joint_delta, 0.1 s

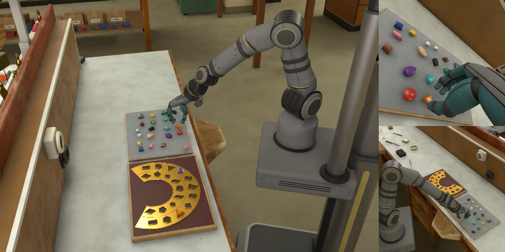R joints -46 13 -50 127 48 11 -42, 481 2 34, 0 0 -100, 100 -4 0, 21, tips 13 23 105, 20 56 105, 6 56 105. Torso joints 533. Base. Camera 155 1106 808, 20 -79 -57, -97 -23 -3

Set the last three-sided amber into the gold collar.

R501500503501502498498501t500499501i500500500m500500500 B500500500
